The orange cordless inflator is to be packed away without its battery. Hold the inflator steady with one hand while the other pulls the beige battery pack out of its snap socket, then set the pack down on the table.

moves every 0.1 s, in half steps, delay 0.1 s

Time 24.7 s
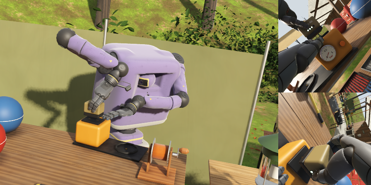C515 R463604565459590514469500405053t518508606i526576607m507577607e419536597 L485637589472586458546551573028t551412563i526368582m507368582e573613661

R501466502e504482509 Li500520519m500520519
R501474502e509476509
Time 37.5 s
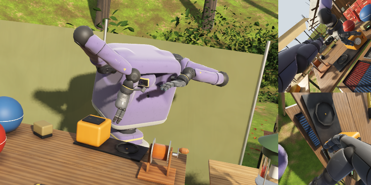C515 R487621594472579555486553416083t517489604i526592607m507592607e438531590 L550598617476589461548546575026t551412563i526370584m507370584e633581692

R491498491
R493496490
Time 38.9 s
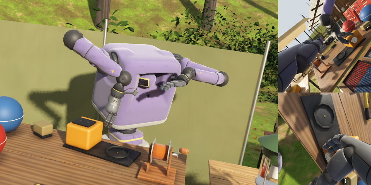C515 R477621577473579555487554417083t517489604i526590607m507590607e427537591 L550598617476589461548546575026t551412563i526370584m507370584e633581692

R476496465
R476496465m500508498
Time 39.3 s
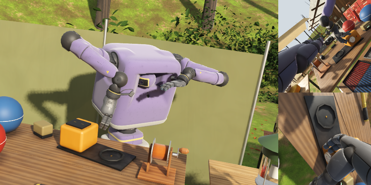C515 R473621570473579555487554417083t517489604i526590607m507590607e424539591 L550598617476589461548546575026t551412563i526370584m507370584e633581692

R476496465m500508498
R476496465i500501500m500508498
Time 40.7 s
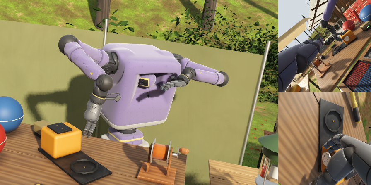C515 R460621548472579555487554417083t517489604i526593606m507593606e423543590 L550598617476589461548546575026t551412563i526370584m507370584e633581692

R513486527
R519460535m500501500
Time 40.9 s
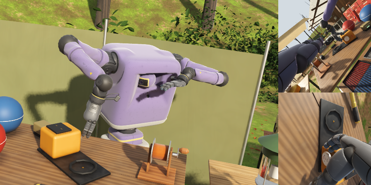C515 R460621549472579555486553417083t517489604i526595606m507595606e422542591 L550598617476589461548546575026t551412563i526370584m507370584e633581692

R519434535m500498501
R517422532
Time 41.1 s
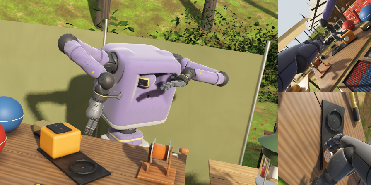C515 R462616553472579555486553416083t517489604i526594606m507594606e421540593 L550598617476589461548546575026t551412563i526370584m507370584e633581692

R515420531m500498500
R513428527m500499500
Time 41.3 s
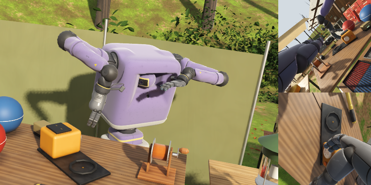C515 R464608556472579555486553416083t517489604i526593606m507593606e420536595 L550598617476589461548546575026t551412563i526370584m507370584e633581692

R510440522
R508454516
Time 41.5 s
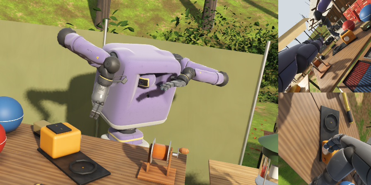C515 R466600558472579555486553416083t517489604i526592606m507592606e420534597 L550598617476589461548546575026t551412563i526370584m507370584e633581692

R506466513
R504482509
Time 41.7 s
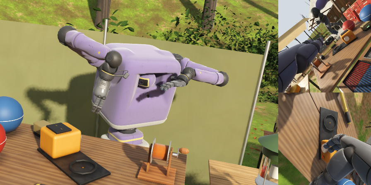C515 R466597559472579555486553416083t517489604i526592606m507592606e420533597 L550598617476589461548546575026t551412563i526370584m507370584e633581692

hold
R499496503
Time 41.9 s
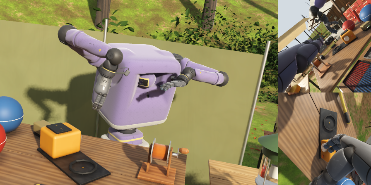C515 R467595560472579555486553416083t517489604i526592606m507592606e420532598 L550598617476589461548546575026t551412563i526370584m507370584e633581692

hold
hold
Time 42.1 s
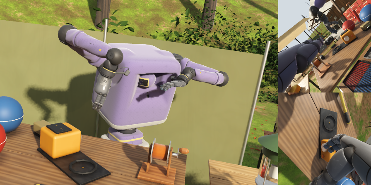C515 R467595560472579555486553417083t517489604i526592606m507592606e420532598 L550598617476589461548546575026t551412563i526370584m507370584e633581692

hold
hold
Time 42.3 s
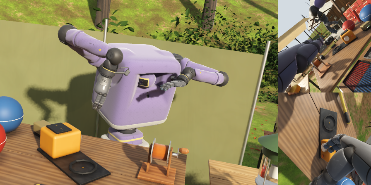C515 R467595560472579555486553417083t517489604i526592606m507592606e420532598 L550598617476589461548546575026t551412563i526370584m507370584e633581692

hold
hold
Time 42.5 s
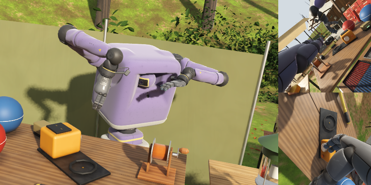C515 R467595560472579555486553417083t517489604i526592606m507592606e420532598 L550598617476589461548546575026t551412563i526370584m507370584e633581692

hold
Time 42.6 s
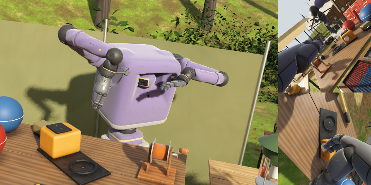C515 R467595560472579555486553417083t517489604i526592606m507592606e420532598 L550598617476589461548546575026t551412563i526370584m507370584e633581692

hold
hold
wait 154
done
